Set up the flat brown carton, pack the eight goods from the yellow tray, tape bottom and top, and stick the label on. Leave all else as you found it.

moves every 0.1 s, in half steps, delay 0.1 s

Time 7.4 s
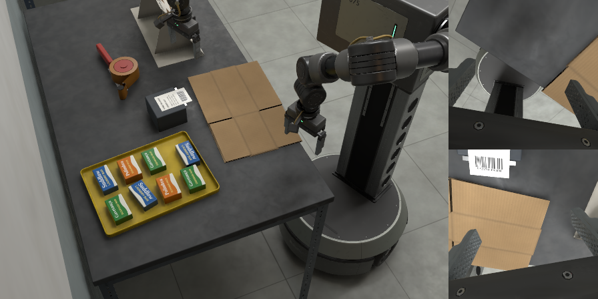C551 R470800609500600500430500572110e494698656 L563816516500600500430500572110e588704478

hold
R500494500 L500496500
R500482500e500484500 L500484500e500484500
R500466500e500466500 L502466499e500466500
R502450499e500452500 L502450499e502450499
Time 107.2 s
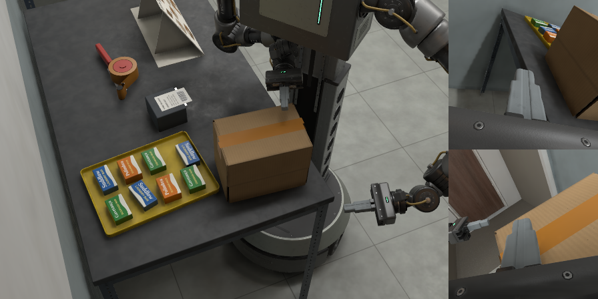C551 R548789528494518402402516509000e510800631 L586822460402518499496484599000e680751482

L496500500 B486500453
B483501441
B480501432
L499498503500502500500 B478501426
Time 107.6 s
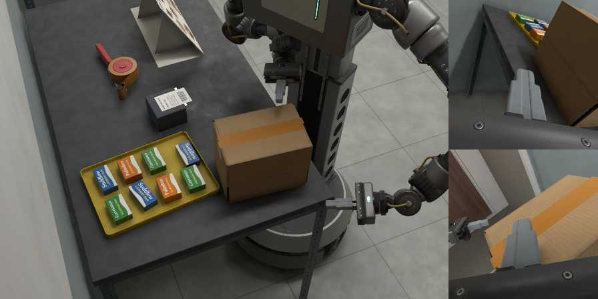C551 R543790537478519404404516525000e521800646 L569822464403518515512484598000e665751472

R501498504 B477501424
B478501424
B479501427
B482501434
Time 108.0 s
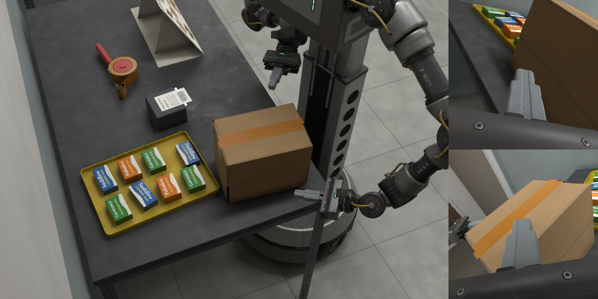C551 R539789552459518411412516544000e540800662 L549822475408518536533484593000e644751462

B484501444
B488501458
L502500499 B492500474
B496500489
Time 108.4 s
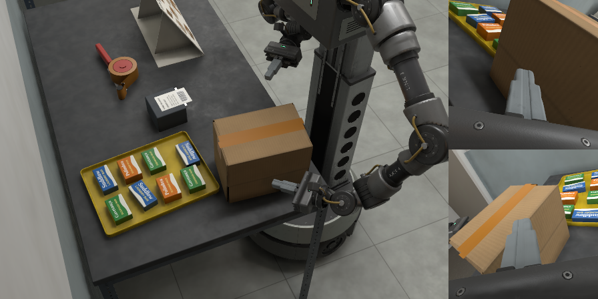C551 R537789561447518417418516556000e553800670 L537822483414518547545484588000e630751457

L503500497500498500500
hold
R502500499
hold
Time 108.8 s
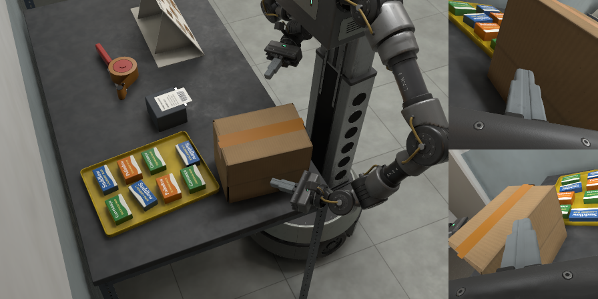C551 R537789561447518417419516556000e554800670 L537822483414518547544484588000e630751457

hold
hold
hold
R486522492 L495500498
R472546483 L490498497
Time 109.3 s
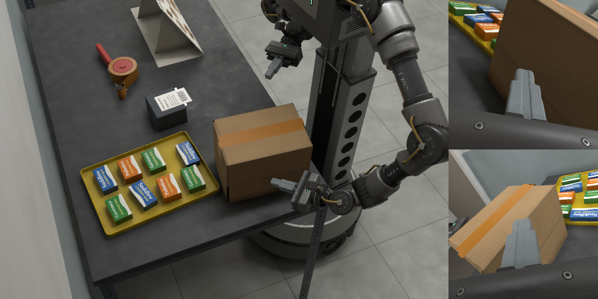C551 R537789561447518417419516556000e554800670 L537822483413518547544484588000e630751458

R453576473
R440596467 L495500498
R435612465500500500500e421506484
R438608466e431504477
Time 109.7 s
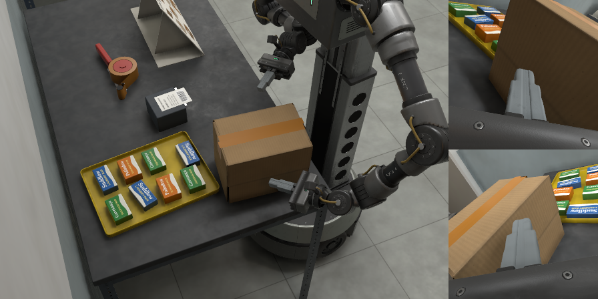C551 R530802556447518417419516556000e544802669 L536822483413518547544484588000e630751457

R449590473
R460566481
R481538490
hold
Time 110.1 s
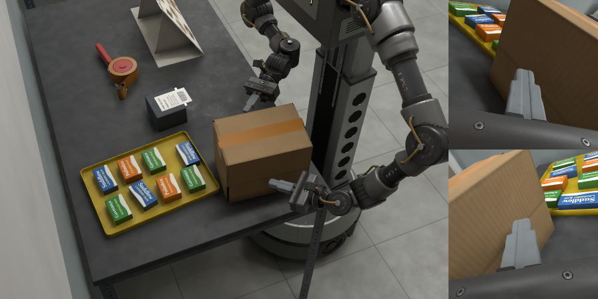C551 R519821551446518417419516556000e533802664 L536822483413518547544484588000e630751457

R500502500
hold
hold
hold
hold
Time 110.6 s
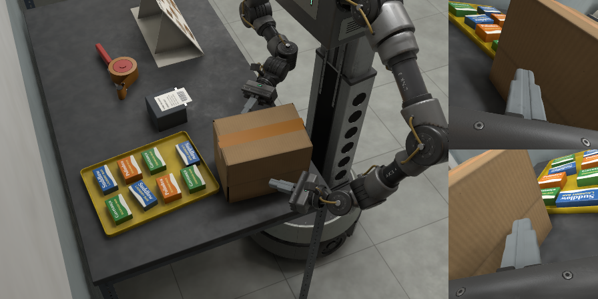C551 R518822550447518417419516556000e533802664 L536822483413518547544484588000e630751457

L499500503
hold
hold
hold
R515500477500498500500 L503498520
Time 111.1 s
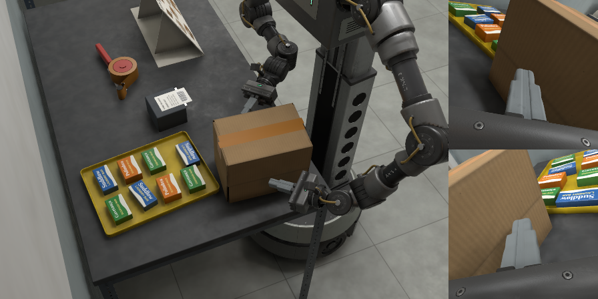C551 R518822550447518417419516556000e533802664 L536822483413518547544484588000e630751457

R526500458 L507498540499498498500
R531498447500498500500 L508500548
R524498456500498500500 L504498539
R512490470501496497500 L501490530501496497500
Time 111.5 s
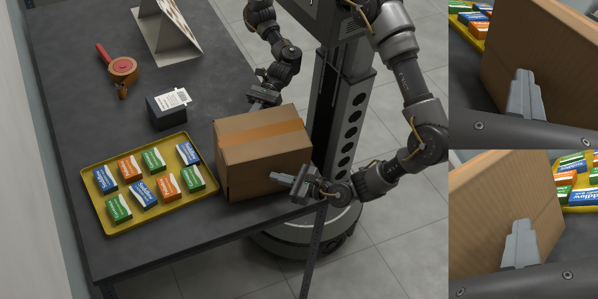C551 R523822543448518417418516555000e536803658 L537822489413518546543484589000e631751458

R501476480502494493500e480498488 L499476520502494493500
R490458487508492476500e463498497 L499456509508492476500
R487442488513488456500 L498442507516490457500
R484436487519486439500 L501438508523488442500
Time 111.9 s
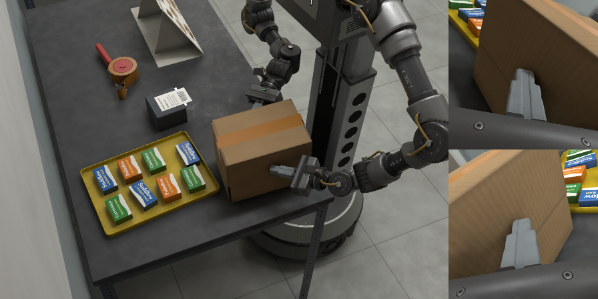C551 R522817539453526416418522553000e534803656 L537816492413526542537477590000e633747456

R486442486522484436500 L504446509525488437500
R491460488518486448500 L505462507521492449500
R494478490512490465500 L503478507514496465500
R499490492510494475500e429482489 L501490508512498476500
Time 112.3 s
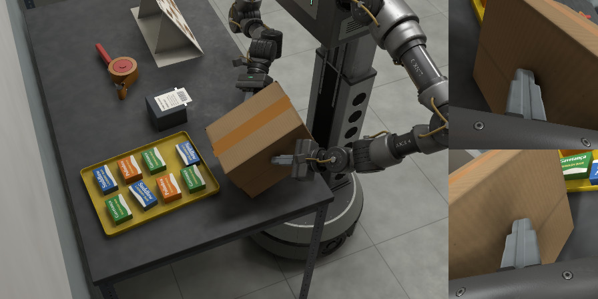C551 R519808538476552418427546551000e519801653 L538807492425552541516454588000e636728451

R503488490508494477500e428480491 L501492508511498479500
R501486491507494478500e422474492 L501492508512496480500
R501488491507492478500e418470489 L499490509511496479500
R502492493507492480500e417466479 L500492511511496479500
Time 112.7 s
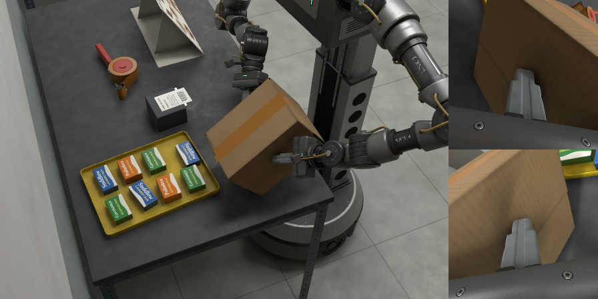C551 R519806537486559421433553552000e506796652 L539806492431560541506448585000e636726451

R500496494509494479500e426466464 L500494511511498479500
R500500494508494477500e434464451 L500498511514498480500
R500502494510494477500 L501500508514498480500
R502502493510492477500 L501500508514496480500
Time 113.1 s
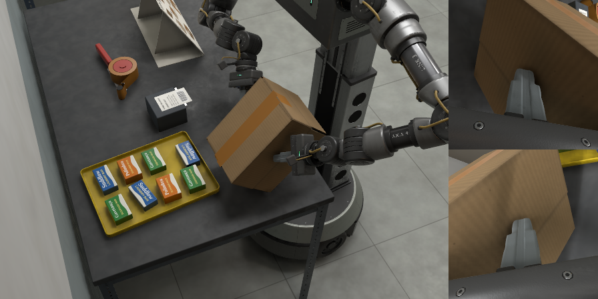C551 R518806537497565424439559553000e493790645 L540806492439566544495442581000e634725450

R500500494511494479500 L501498508514496480500
R500504494513492473500 L502502510516496475500
R501514491521490460500 L506512510523494461500
R500526489530486444500e446446450 L511524511533490447500
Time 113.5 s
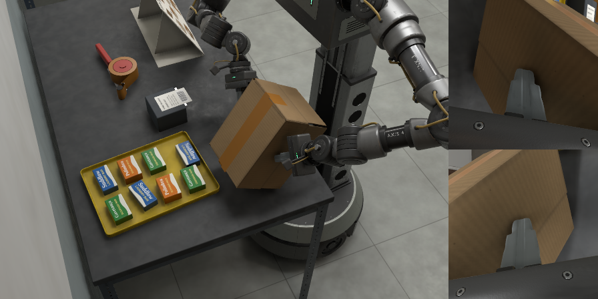C551 R518806536509570429446563556000e487785638 L541806492448571547484438576000e632726449

R499538487537486436500 L510538509538486438500
R498546488536486439500 L511548511537486441500
R500552489531486452500 L511554511531488454500e439540498
R503548490521488466500e496480461 L511552511523490470500
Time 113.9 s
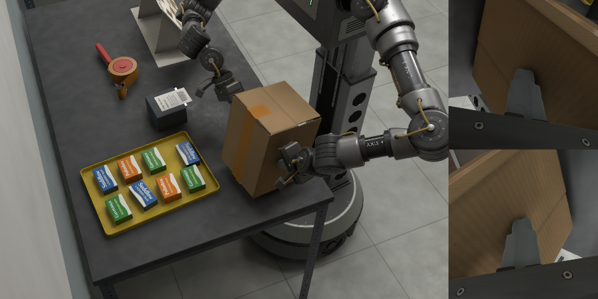C551 R517816535546574451467565568000e478776627 L545815493473574562450435557000e619734448

R506528493510492481500e495486476 L505532509513494484500
hold
hold
L497502508
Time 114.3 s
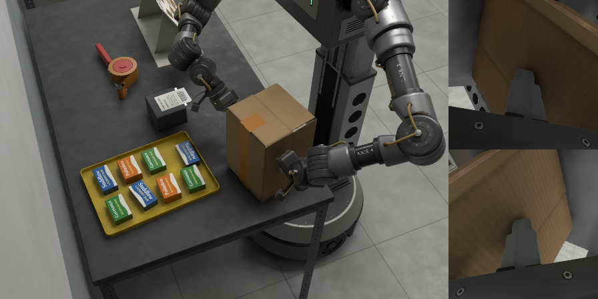C551 R517820534554572456470565570000e478774625 L546819494476572565444435552000e616737448

R502498495
R498498501498500501500 L500502500
R492500512496500501500 L506504489499500503500
R488502518490502513500 L511506483490498513500
R486506518479502528500 L511506483479498528500
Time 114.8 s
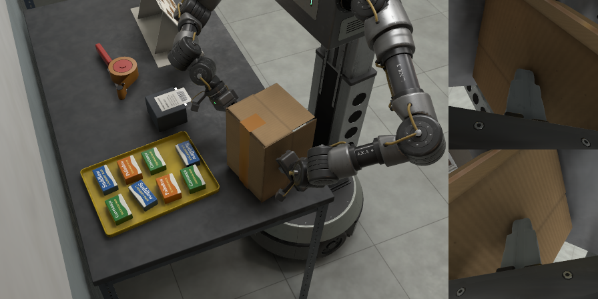C551 R516820536553572456469565569000e477775628 L546820492476572564445435552000e618736448

R493504509468500545500 L507504491468500545500
R495502504460500556500 L502500495460500558500
R497498499454500563500 L499498496456500564500
R497498497450500564500 L496496495453500567500
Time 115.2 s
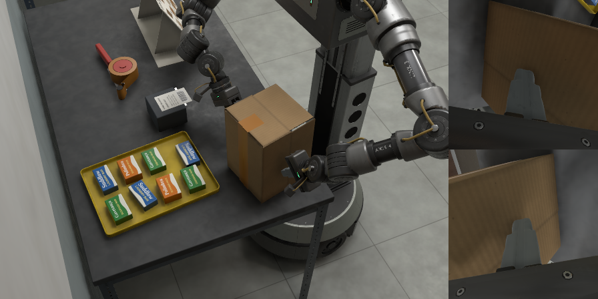C551 R514821537530574439449566555000e481782641 L547821491453574549465434566000e632731450

R497498497452500564500e577558599 L497496497452500566500
R497498499455502562500 L497496497454498563500
R496498501455502562500 L499498496455498562500
R496498501454502563500 L498498494454498565500
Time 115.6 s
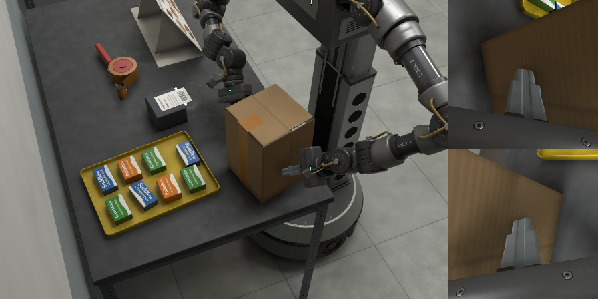C551 R514820536502559419423553536000e497792657 L546820490424559529491448585000e638733454

R496498500452502566500 L499498496454498565500
R497498497454504563500 L497496503455500562500
R502498493461504554500 L493496509463500553500
R506496487473502536500 L490498513473498536500
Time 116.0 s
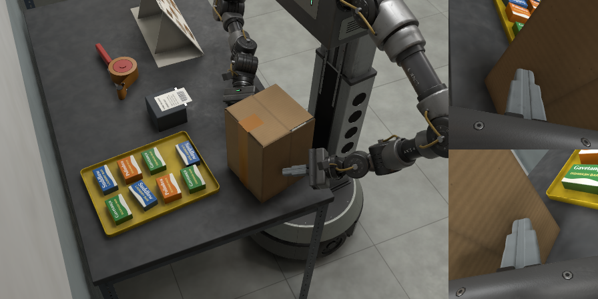C551 R514820536486534407408530525000e509797663 L546819490407534517506470595000e640744458

R509494486485502521500e519508484 L487494516486498520500
R508486486 L486486514495500508500
R509472490502504495500 L487472511503504497500e492478484
R506454498515506477500 L488456507515506479500
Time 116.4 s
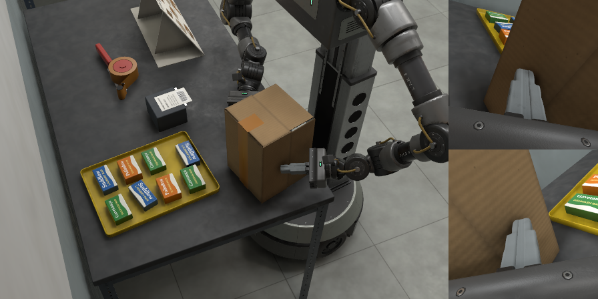C551 R515818534479518404404516524000e515799661 L544818492403519513510484598000e640751462

R510448503526508458500 L488450507530510461500
R512456508536508443500 L485456510539512444500
R510472509536508439500 L485472512539512440500
R510488509532506445500 L489488515535510446500
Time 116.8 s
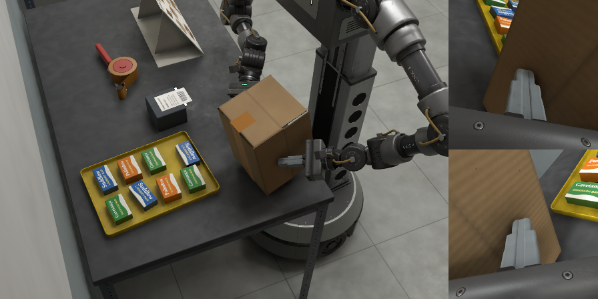C551 R516810535482541411414537534000e511798659 L542809493412542524508464593000e639732453

R508500505527504453500 L491502514531510452500
R511506506526504456500e419470456 L492508514529510454500
R511516506525506454500 L493514516528510455500
R510526509526506451500 L494522517527508453500
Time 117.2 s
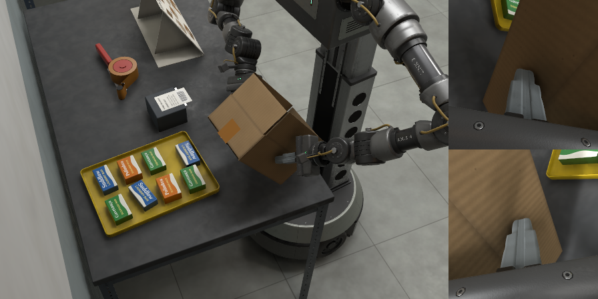C551 R517810538495561421431555547000e498793652 L541810494431562537497446584000e635728451

R511536511528506446500 L494532517529510448500
R514550514532508438500 L495550519534510439500
R518568514533508431500 L496566517536512432500
R523584515534510427500 L500582517535512429500e360572498
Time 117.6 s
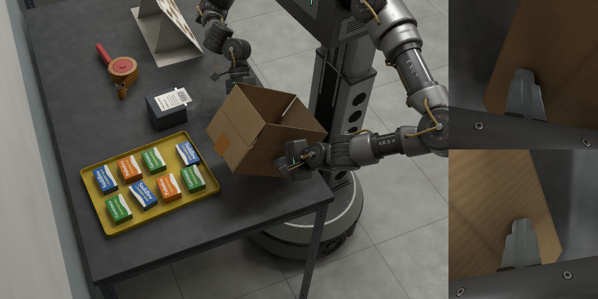C551 R519818541515573433456566561000e491789644 L541818496458573553479435573000e621737449

R521586511529508435500 L501586515529510435500
R518580508521508453500 L499580513521508453500
R514564503511506472500 L498562511513506472500
R511536502 L499534509
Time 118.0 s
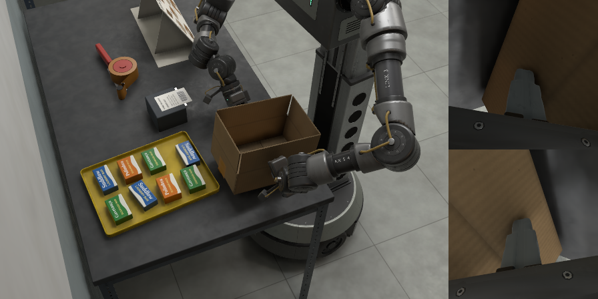C551 R522834543539573444485565574000e493791643 L541834497490573568459435564000e599748451

hold
L500502506500502500500
hold
hold
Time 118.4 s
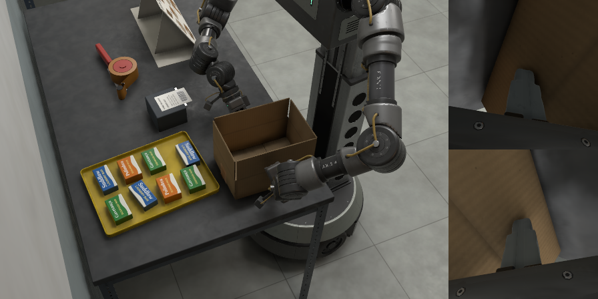C551 R523837544541572444488565575000e494791644 L541836497493573568458436564000e597749452

R498496505 L500500500
R493492520500500500510 L504500494
R481484546501498504508 L507496484
R467474571503494507515e463478553 L510492477
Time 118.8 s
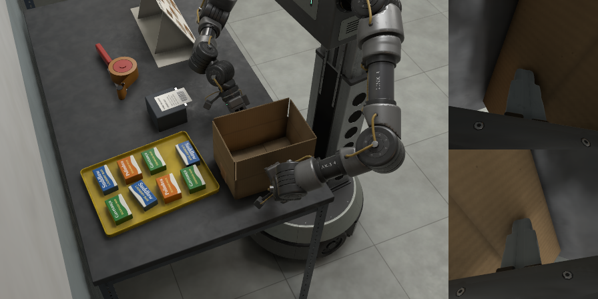C551 R522836546541572444488565575000e493791647 L541836496493572569458435564000e597749452

R446468594506486517500e442462561 L511486472
R429470609510478526517e425446561 L511486474
R416478614512472532500e409426559 L506490483
R408484617515470533504e398404559
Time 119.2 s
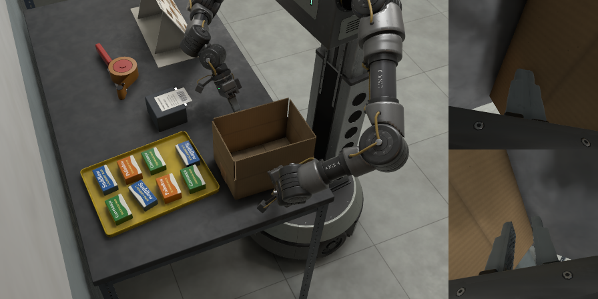C551 R512830564536580452472559576026e480781659 L543834492493572569458435564000e598746451

R405488614517468532500e401392553
R400492614517466532511e414390548
R397494615519464531500e427390543
R395494616520462531510e438392539
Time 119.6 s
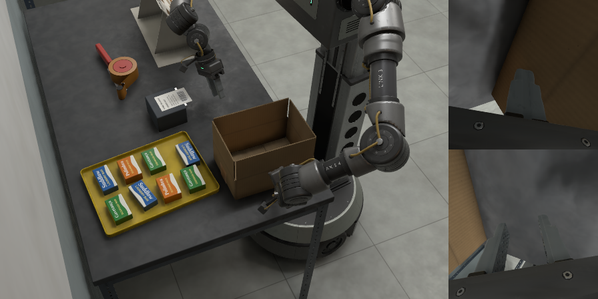C551 R494828586526591467445542572042e463760669 L543834491493572569458435564000e598746451

R395494611523462527500e447394529
R395496611525460527510e455398522
R397496606527456526500e461404511
R404496601527456526510e468414502
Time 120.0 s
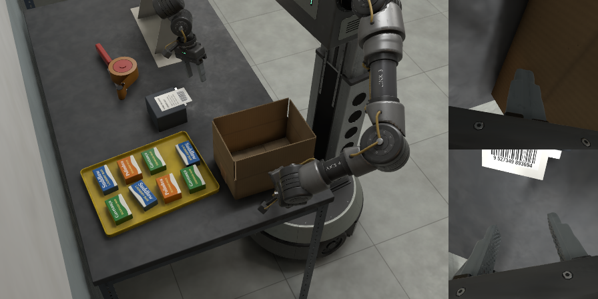C551 R474827608514598487422520559062e454741675 L543834491493572569458435564000e598746451

R426496576525462520500e475434486
R452498548521472515500e481454477
R478498521512484508500e489476476
hold
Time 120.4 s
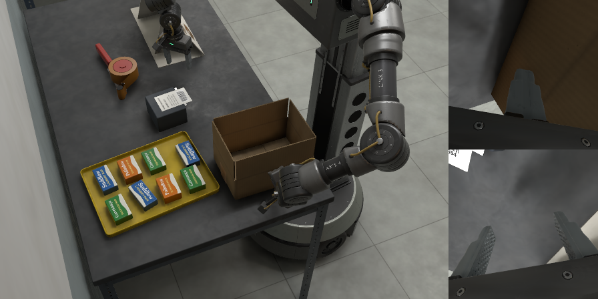C551 R461827621504600502409503542072e451732673 L543834491493572569458436564000e598746451

hold
hold
L501500502
hold
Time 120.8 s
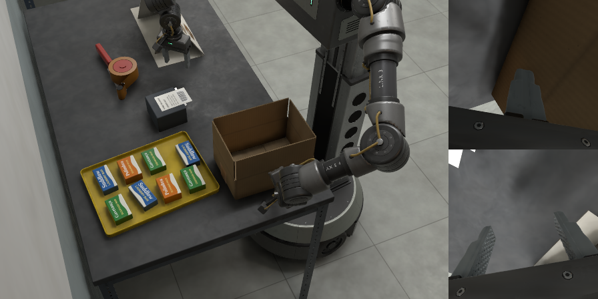C551 R460826622502600505408500539072e450731672 L543834491493572569458436564000e598746451

hold
hold
hold
B500500502
B502500510
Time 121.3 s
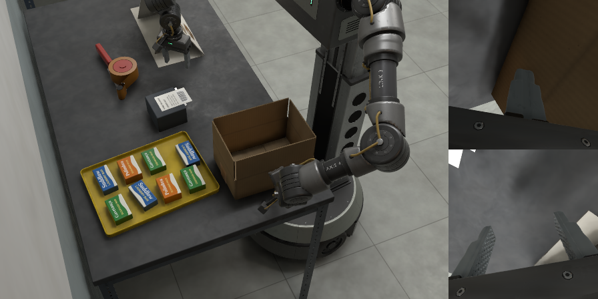C551 R460826622502600504408500539072e450731672 L544834491493572569458436564000e599746451

B504500522
R500500496 L501502497 B505500536
L503502497 B507500547
B509500556
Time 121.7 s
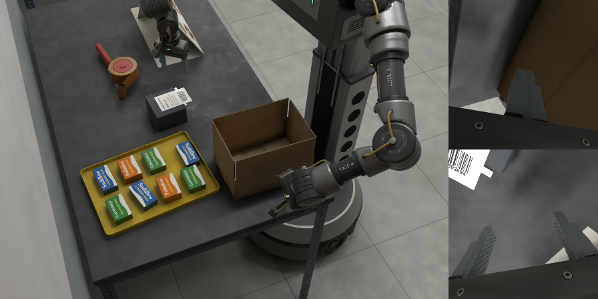C551 R458827609502600505405500531072e443731658 L552834487487572568452436560000e611746451

B510501565
R499500498 B511501572
L502500499500498500500 B512501577
B513501581
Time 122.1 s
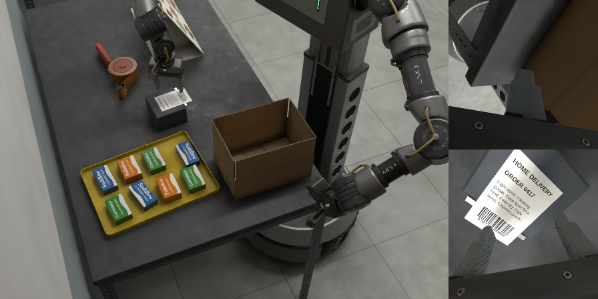C551 R455827585501600505401500514072e434731635 L570834481475572564443436551000e630746455

B513501581
B513501581
R501500502500498500500 B512501581
B512501577
